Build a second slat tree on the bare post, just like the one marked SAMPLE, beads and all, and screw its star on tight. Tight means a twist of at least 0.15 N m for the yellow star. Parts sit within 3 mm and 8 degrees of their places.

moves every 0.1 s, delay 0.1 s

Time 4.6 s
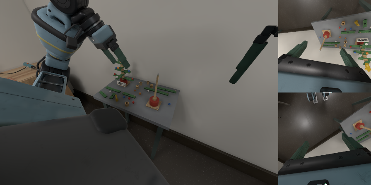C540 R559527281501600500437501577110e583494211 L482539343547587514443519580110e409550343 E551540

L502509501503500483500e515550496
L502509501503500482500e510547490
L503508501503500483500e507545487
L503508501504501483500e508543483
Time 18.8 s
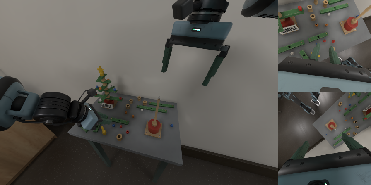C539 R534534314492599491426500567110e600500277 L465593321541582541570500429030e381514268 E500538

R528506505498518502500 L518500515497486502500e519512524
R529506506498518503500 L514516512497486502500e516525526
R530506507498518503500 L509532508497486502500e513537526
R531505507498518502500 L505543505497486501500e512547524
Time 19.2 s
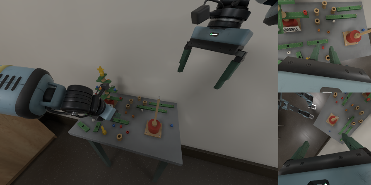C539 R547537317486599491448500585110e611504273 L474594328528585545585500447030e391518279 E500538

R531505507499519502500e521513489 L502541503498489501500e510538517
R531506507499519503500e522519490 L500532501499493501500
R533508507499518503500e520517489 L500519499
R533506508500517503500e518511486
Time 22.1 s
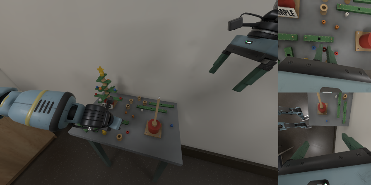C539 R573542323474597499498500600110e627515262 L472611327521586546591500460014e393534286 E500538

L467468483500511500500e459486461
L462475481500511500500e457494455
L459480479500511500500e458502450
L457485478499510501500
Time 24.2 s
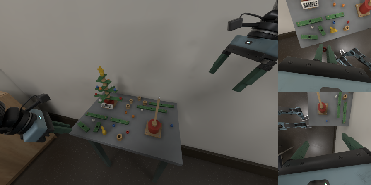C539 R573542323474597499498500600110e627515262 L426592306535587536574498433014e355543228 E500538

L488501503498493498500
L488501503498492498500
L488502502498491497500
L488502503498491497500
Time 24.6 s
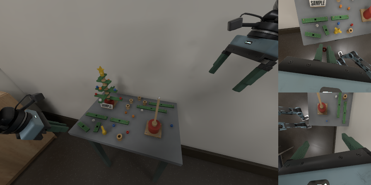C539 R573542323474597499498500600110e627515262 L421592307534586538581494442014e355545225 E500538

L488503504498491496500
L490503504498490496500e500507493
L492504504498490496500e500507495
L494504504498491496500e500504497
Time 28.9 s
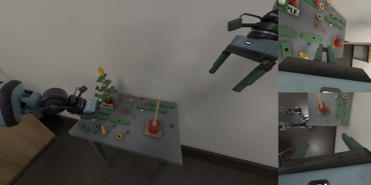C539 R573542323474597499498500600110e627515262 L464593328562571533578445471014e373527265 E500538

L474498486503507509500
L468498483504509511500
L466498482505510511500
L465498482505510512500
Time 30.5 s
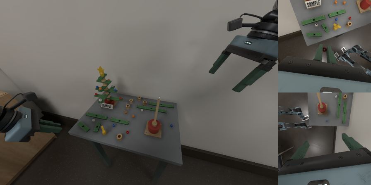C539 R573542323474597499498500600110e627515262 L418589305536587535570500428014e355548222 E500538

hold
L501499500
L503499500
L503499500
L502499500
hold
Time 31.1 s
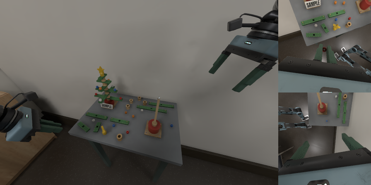C539 R573542323474597499498500600110e627515262 L419589305536587535570500428014e355547223 E500538

hold
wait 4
L500501500
L500501500500499500500
hold
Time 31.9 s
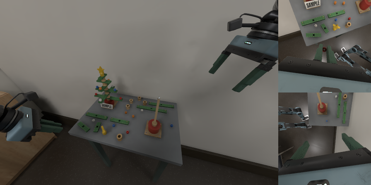C539 R573542323474597499498500600110e627515262 L419589305536587535570500428014e355547223 E500538

L499500500
hold
L500501500
L501501500500500499500
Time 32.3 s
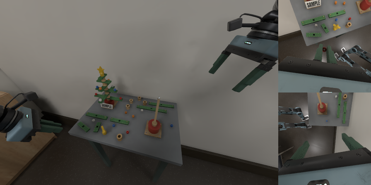C539 R573542323474597499498500600110e627515262 L419589305536587535570500429014e355547222 E500538

hold
Re501500500 L501501500e500506499
L502501500
L503500500501500499500
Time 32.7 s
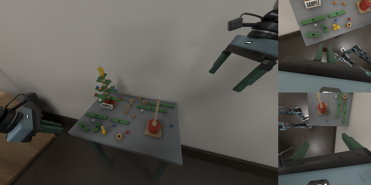C539 R573542323474597499498500600110e627514262 L419589305537586535570499429014e355547222 E500538

L503501500
L504502500500500499500
L505501500
L505501501500501499500
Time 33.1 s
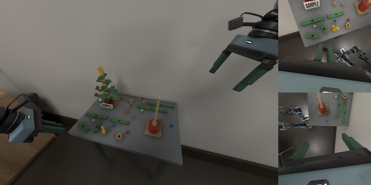C539 R573542323474597499498500600110e627514262 L421590305538586535570498429014e355547223 E500538

L504500501e500490503
L501500500e500499500
L501501500e500500500
L504501500500501500500e501493503
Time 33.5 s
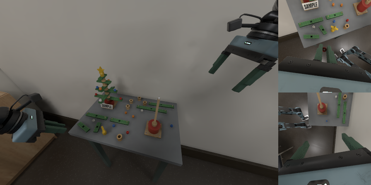C539 R573542323474597499498500600110e627514262 L422590305539585535570498428014e355546224 E500538

L507499501500502500500
L511501501500503499500e505462508
L513501502500503498500
L511499502500503499500
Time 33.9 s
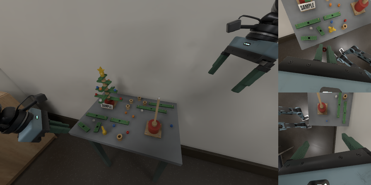C539 R573543324474597499498500600110e627515262 L426591306540585534567497426014e355540226 E500538

L510499501500503499500e505480508
L511500501500503499500
L510499501500503499500
L510499501500503499500
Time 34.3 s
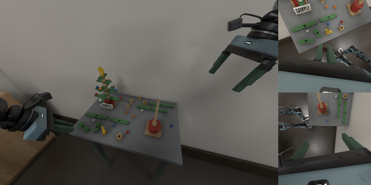C539 R573542323474597499498500600110e627514262 L431590306543584532563496423014e359525232 E500538

L509499501500503499500
L508499501500503499500
L507499501500503499500
L506499500500503499500
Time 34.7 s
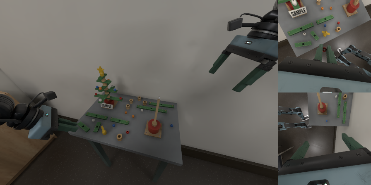C539 R573542323474597499498500600110e627514262 L435590307546584530560496420014e360523234 E500538

L506499500500502499500
L506499500501502500500
L505500500500502500500
L504500500
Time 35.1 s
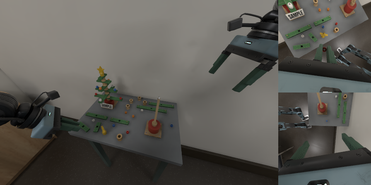C539 R573542323474597499498500600110e627514262 L437589307547583529557496418014e361521237 E500538

L503499500500501499500
L502499500
L501500500500501500500
L501500500
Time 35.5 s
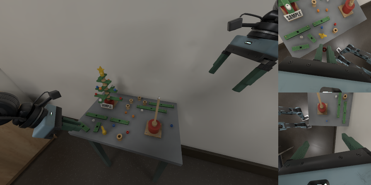C539 R573542323474597499498500600110e627514262 L438589307548583528556495417014e361521238 E500538

hold
hold
L500500500
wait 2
L498500500
hold
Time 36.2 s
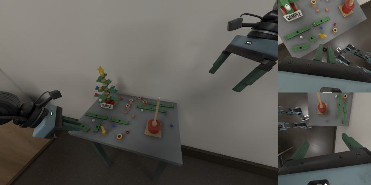C539 R573542323474597499498500600110e627514262 L439589307548583527556495417014e362520238 E500538

hold
hold
L502510500499498503500
L503518500498496505500
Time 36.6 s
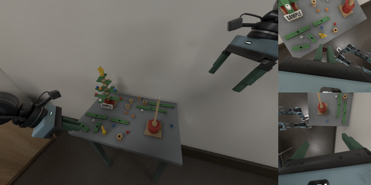C539 R573542323474597499498500600110e627514262 L438590307548584527556495417014e361521238 E500538

L501518499497494507500
L495514496496493508500
L486506490496492509500
L479497486496492508500
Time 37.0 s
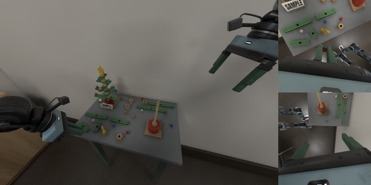C539 R573542323474597499498500600110e627514262 L437597305535590527564498423014e367513244 E500538

L473489484497493506500
L469484482498494505500e482517460
L472484484499496502500
L479487487500498499500e487521465
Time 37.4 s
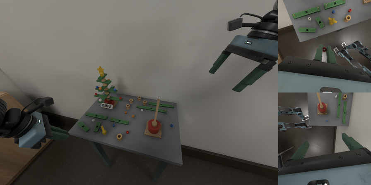C539 R573542323474597499498500600110e627514262 L425591298525593527572501430014e363514232 E500538

L484490490501498498500e495505470
L486492493502498496500e500496472
L489495496504499492500
L492498498505500491500
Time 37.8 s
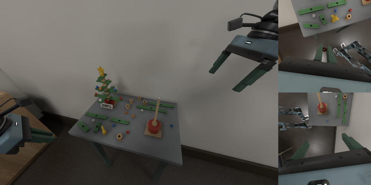C539 R573542323474597499498500600110e627514262 L418587294529591530574499433014e359518217 E500538

L496501500505500492500
L499502501503500495500
L500501501501500498500
hold
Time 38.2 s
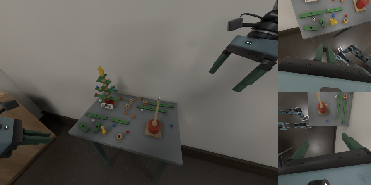C539 R573542323474597499498500600110e627514262 L416588294538585535574495432014e360518210 E500538

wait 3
L501500500
L502500500
hold
hold
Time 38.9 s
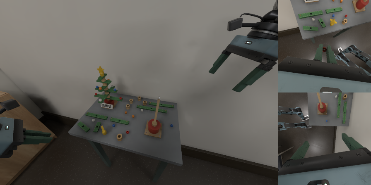C539 R573542323474597499498500600110e627514262 L417588294538585535574495432014e360519210 E500538

L501502502503501496500
L503504504505501492500
L505507506506501488500
L507510509508502486500
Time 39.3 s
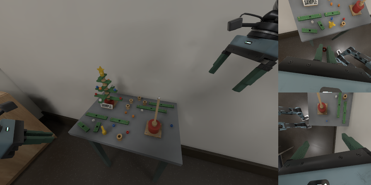C539 R573542323474597499498500600110e627514262 L418589295546580539572492431014e359520209 E500538

L509511512509502485500
L512512514508502484500
L515512516508503483500
L518513519508503484500
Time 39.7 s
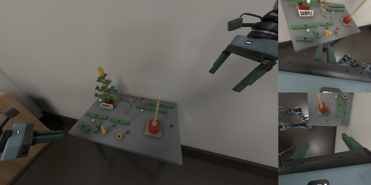C539 R573542323474597499498500600110e627514262 L423595302567558546566483427014e355535212 E500538

L523513525506503484500
L528513530504503485500
L531510535500502490500
L533507537496501495500
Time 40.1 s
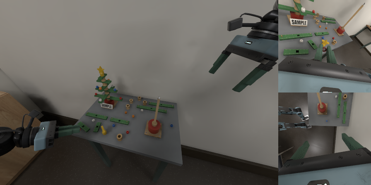C539 R573542323474597499498500600110e627514262 L433600313579541547559475423014e355548222 E500538

L534504536494500500500
L533503535493499503500e514514546
L533502534492497506500
L534501533492496509500
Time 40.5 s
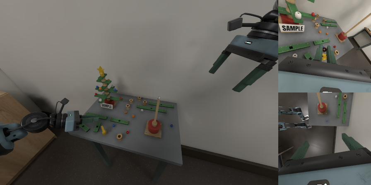C539 R573542323474597500498500600110e627514262 L448602329579545542559468426014e360561242 E500538

L536501533492494511500
L537501533492493512500
L538502532493492513500
L539502532495491513500
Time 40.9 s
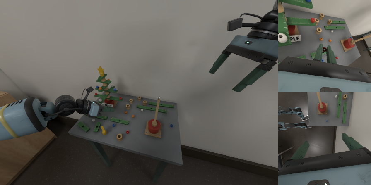C539 R573542323474597499498500600110e627514262 L464602344566562542570470435014e371558265 E500538

L540503531496490513500
L540505529495490514500
L540506528496490514500
L540509528497490515500e565489534
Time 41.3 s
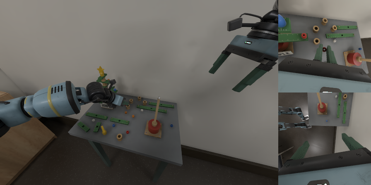C539 R573542323474597499498500600110e627514262 L482604358546577544583481448014e392555286 E500538

L538515525497490514500
L534519522498491512500
L524523515499493509500
L513523508499496505500
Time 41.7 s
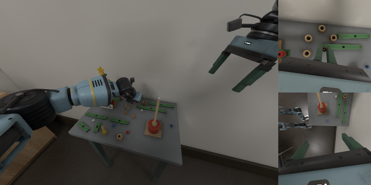C539 R573542323474597499498500600110e627515262 L498611368523586546592497460014e420553298 E500538

L504517503499498502500
L501508500
hold
hold
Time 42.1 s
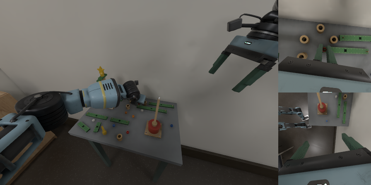C539 R573542323474597499498500600110e627515262 L500616370519587546593500463014e429556299 E500538

L498500500
L497500501
L498500501
L499500500
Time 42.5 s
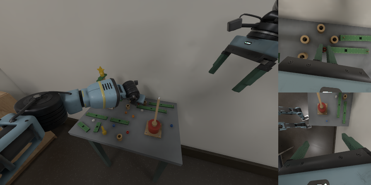C539 R573542323474597499498500600110e627515262 L500616370519587546593499463014e429556299 E500538

hold
hold
L499502500
L499504499
L499506499
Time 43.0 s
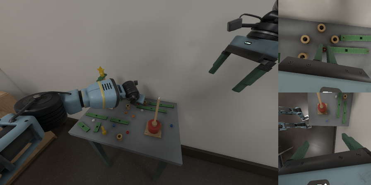C539 R573542323474597499498500600110e627515262 L499617370519587546593499463014e428556299 E500538

L500505500
L500505500
L501505500
L500506500
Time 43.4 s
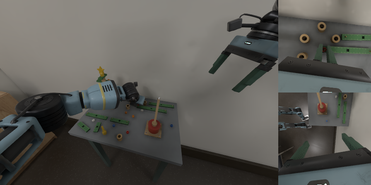C539 R573542323474597499498500600110e627515262 L499619370519587546593499463014e428557299 E500538

L500506500
L500504500
hold
hold
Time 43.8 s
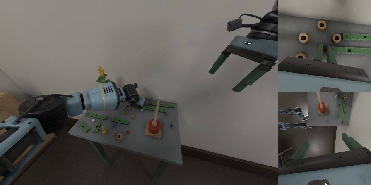C539 R573542323474597499498500600110e627515262 L499621370519587546593499463014e429558299 E500538

L500501500500500500512
hold
hold
hold
hold
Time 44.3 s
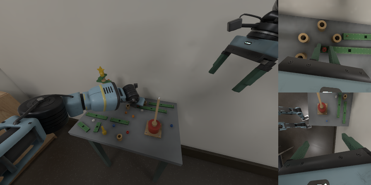C539 R573542323474597499498500600110e627515262 L499621370519587546593499463026e429559299 E500538

hold
L497491492501502500500
L494484481502505499500
L490483468504509498500
L488487457506513497503e452491489
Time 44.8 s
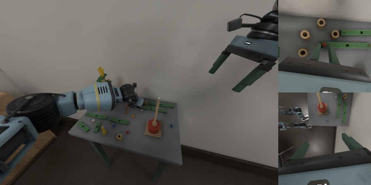C539 R573542323474597499498500600110e627515262 L497617364522585547591500458026e423556298 E500538

L487489453506515496500e453493486
L488491451506516496500e454497482
L488491451506516495500e456500479
L488492451505516494500e457502476
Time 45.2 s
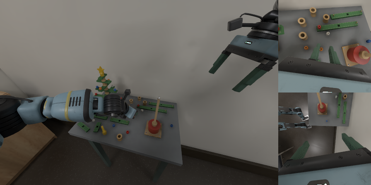C539 R573542323474597499498500600110e627514262 L492612343538579549579500438029e403554292 E500538

L488495453505515495500e463503476
L489499457504513496500
L493505469502509497500
L496511482501506498500
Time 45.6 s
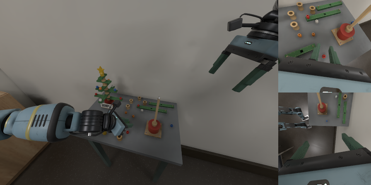C539 R573542323474597499498500600110e627514262 L487610324552572545565501424029e386555282 E500538

L498509492
L500503498500501499500
hold
hold
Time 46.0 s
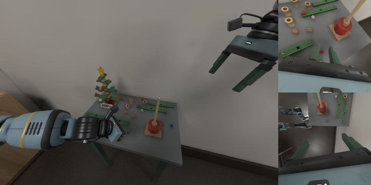C539 R573542323474597499498500600110e627514262 L486613321555571544562500421029e383558278 E500538

L499509501
L498518501
L498520501e502510499
L499518500e502508500
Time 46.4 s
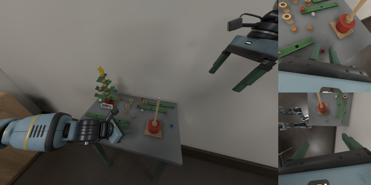C539 R573542323474597499498500600110e627514262 L486618321555571544562500421029e383560278 E500538

L500513500
L500508500
hold
L500501500
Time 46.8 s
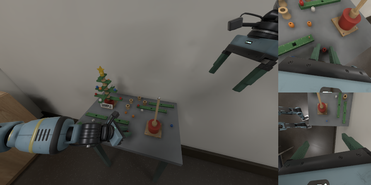C539 R573542323474597499498500600110e627514262 L486622321555571544562500421029e384563278 E500538

L500500500500500500471
hold
hold
hold
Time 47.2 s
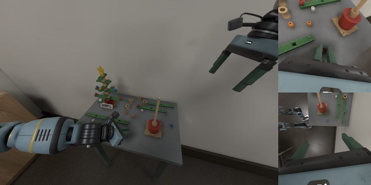C539 R573542323474597499498500600110e627514262 L486622321555571544562500421014e384563278 E500538

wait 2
L503491502
L508483506
L517482514
L525487523e525490521
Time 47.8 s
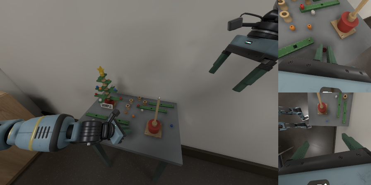C539 R573542323474597499498500600110e627514262 L487619322556571544562500421014e385561279 E500538

L530493532e532491524
L532499536500501500500e536494523
L532500537500505500500
L533499535500509500500
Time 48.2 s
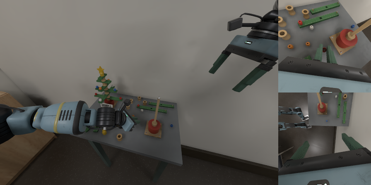C539 R573542323474597499498500600110e627514262 L500615335556571543561500421014e398558289 E500538

L537495530501511500500
L542490525501511500500
L544488520500510500500
L545488517500508499500
